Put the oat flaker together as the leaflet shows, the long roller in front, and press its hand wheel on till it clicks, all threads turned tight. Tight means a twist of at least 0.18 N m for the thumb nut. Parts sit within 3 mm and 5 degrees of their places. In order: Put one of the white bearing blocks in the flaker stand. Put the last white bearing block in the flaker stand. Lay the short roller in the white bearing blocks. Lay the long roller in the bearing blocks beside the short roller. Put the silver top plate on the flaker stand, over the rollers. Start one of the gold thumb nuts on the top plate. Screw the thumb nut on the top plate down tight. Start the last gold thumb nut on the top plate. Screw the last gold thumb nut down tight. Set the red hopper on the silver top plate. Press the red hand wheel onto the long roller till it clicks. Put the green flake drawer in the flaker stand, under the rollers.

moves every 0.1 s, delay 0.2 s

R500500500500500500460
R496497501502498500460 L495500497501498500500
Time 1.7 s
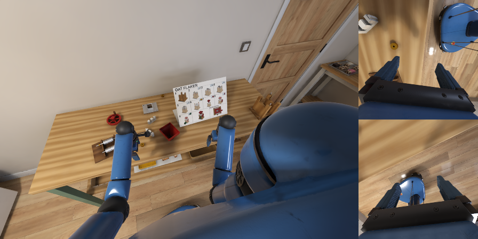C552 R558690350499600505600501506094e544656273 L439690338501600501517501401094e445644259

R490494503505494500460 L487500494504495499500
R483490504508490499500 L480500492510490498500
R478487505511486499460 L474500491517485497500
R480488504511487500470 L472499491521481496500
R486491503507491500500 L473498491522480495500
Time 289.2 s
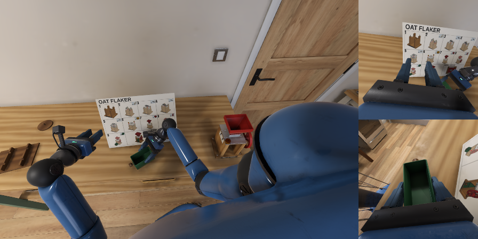C552 R451681326438564456442500581078e530654285 L410627330504546589600500496041e438655228

R501499500 L501501499
R505493503 L504508497499502499500
R509485507 L508518493498506498500
R513476511 L515532487496516500500
R514470514500501501500 L520543483494525502500
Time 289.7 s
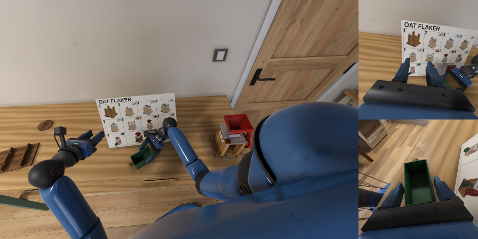C552 R452679327437564456442500582078e530654285 L411629329506547588600499493042e439655227

R508463520500507502500 L522547481493529503500
R500459526500514504500 L522547481493530504500
R495456530499521505500 L521546480493530505500
R494455531498526505500 L519544480494529506500
R494454531498528505500 L517540482495526505500
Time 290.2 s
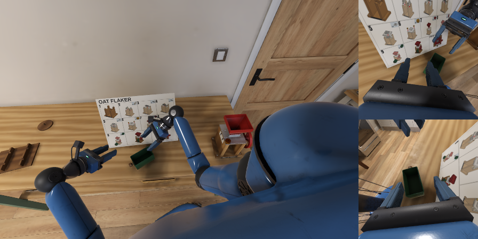C552 R456660338429562466455497589078e530652290 L422653320543557570585501448042e441656222

R494455532498528506500 L514535484496521504500
R495455532499528506500 L510525488497513502500
R496455532499528506500 L506515493498505501500
R496454532500528506500 L503507497
R497456531500527506500 L501502499499500500500
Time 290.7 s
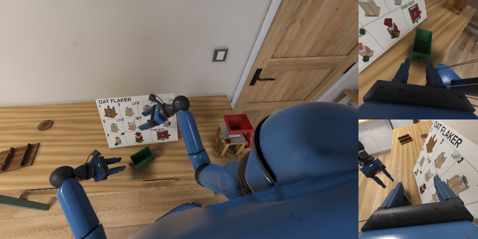C552 R453635355416553507507499600078e530651292 L429672311561565546560501420042e440656223

R498460527501522505500
R499467523501517504500
R499477516501510502500
R499486509501504500500
R500494504
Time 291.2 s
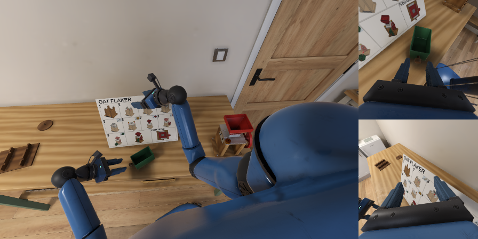C552 R452614370421545541546501589078e524648299 L430673311561566545560500420042e440656223

L500499500
hold
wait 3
L501500500
hold
L501500500
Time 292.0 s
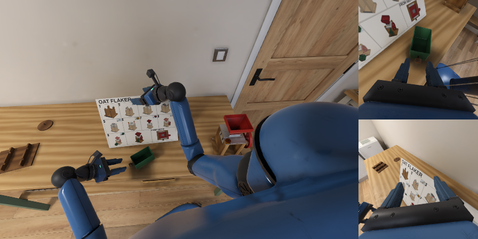C552 R452612372422545543548500588078e522646302 L430673311561566545560500420042e440656223

hold
hold
L504505502
L507511504500501500500
L509515504
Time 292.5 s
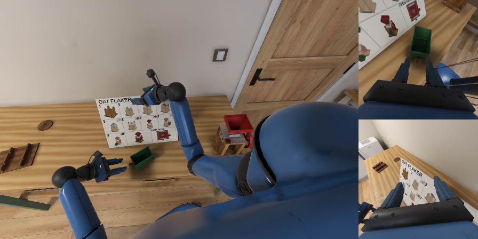C552 R452612372422545543548500588078e522646302 L430673311560566545560500420042e440656223

L509516505
L509516505
L508515505
L506512504
L504509503
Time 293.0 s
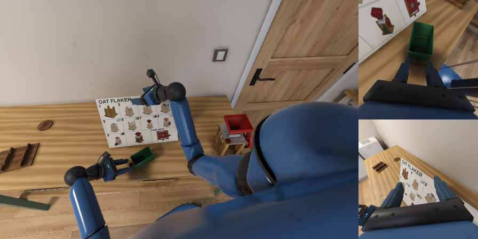C552 R452612372422545543548500588078e522646302 L435682314561566544559500419042e442656222

L502504502
hold
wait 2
L500500500501500500467
hold
hold
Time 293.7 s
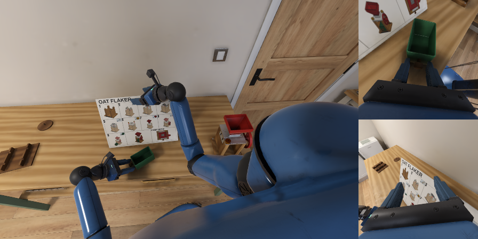C552 R452612372422545543548500588078e522646302 L437685316561566544559500419042e442656222

hold
hold
hold
hold
hold
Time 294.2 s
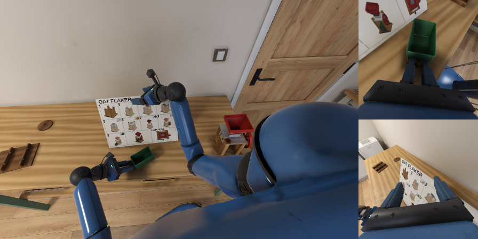C552 R452612372422545543548500588078e522646302 L437685316561565545559500419021e442656222

L500495500
L500486500
L501479497499498500500
L502476490499495499500
R500499499 L502481483498488497500
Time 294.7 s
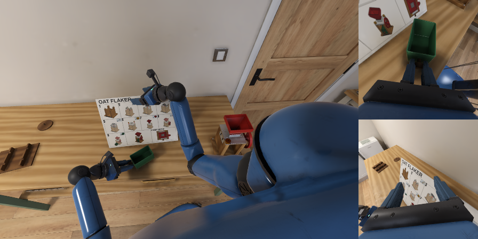C552 R452612372422545543548500588078e522646302 L437681315560566545560500420020e442656222

L502491477497478496500
L502497475497474496500
L501499477497476496500
L501500482497482496500
L501500487498489497500
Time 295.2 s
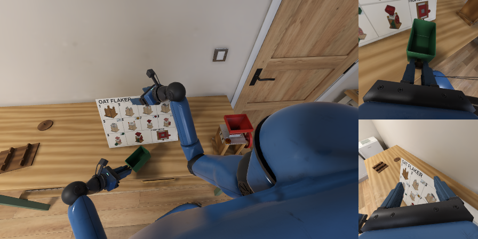C552 R452612372422545543548500588078e522646302 L437675305546565560583493444020e452657207

L501500492499494498500
hold
hold
hold
hold
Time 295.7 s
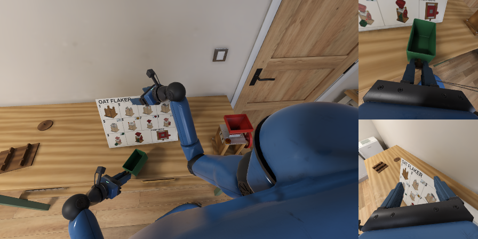C552 R452612372422545543548500588078e522646302 L438675300539566565590488458020e458655197

B499499500
B498496500
B495493500
B493490500
B491486500
B489482500
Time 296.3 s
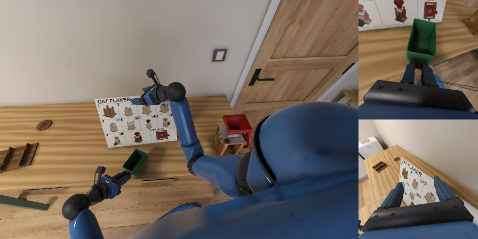C552 R452612372422546543548500588078e522646302 L438675300539565565590488458020e458655197

B486480500
B484477499
B482474499
B481471500
B479468500
